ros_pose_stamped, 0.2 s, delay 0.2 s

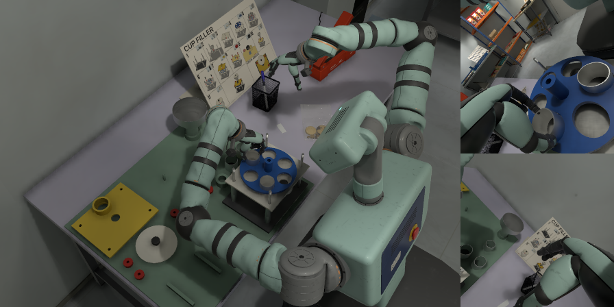R 475 -240 1096, 0 0 -100, 100 0 0, 81, tips 13 -10 103, 18 89 104, 3 90 105. L 460 -68 924, 0 1 -100, 50 87 1, 25, tips 13 -13 105, 12 -64 105, 5 -37 53. Base. Camera -29 643 1993, 40 -49 -78, -78 -62 -1
right_pose: {position: {x: 0.4750, y: -0.2398, z: 1.0956}, orientation: {x: -0.707, y: -0.707, z: 0.000, w: 0.001}}
right_gripper: {position: 0.0806}
right_thumb: {thumb_x: 0.0126, thumb_y: -0.0103, thumb_z: 0.1033}
right_index: {index_x: 0.0178, index_y: 0.0890, index_z: 0.1043}
right_middle: {middle_x: 0.0034, middle_y: 0.0896, middle_z: 0.1053}
left_pose: {position: {x: 0.4602, y: -0.0680, z: 0.9243}, orientation: {x: -0.257, y: -0.966, z: -0.006, w: 0.003}}
left_gripper: {position: 0.0250}
left_thumb: {thumb_x: 0.0127, thumb_y: -0.0130, thumb_z: 0.1045}
left_index: {index_x: 0.0124, index_y: -0.0636, index_z: 0.1052}
left_middle: {middle_x: 0.0055, middle_y: -0.0374, middle_z: 0.0533}
base: {forward: 0.0000, left: 0.0000, turn_left: 0.000}

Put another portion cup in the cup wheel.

right_pose: {position: {x: 0.4749, y: -0.2397, z: 1.0957}, orientation: {x: -0.707, y: -0.707, z: 0.001, w: 0.001}}
left_pose: {position: {x: 0.4600, y: -0.0680, z: 0.9159}, orientation: {x: -0.257, y: -0.966, z: -0.005, w: 0.003}}
left_gripper: {position: 0.0099}
left_thumb: {thumb_x: 0.0129, thumb_y: -0.0245, thumb_z: 0.1033}
left_index: {index_x: 0.0137, index_y: -0.0518, index_z: 0.1033}
left_middle: {middle_x: 0.0055, middle_y: -0.0374, middle_z: 0.0532}
base: {forward: 0.0001, left: 0.0000, turn_left: 0.000}
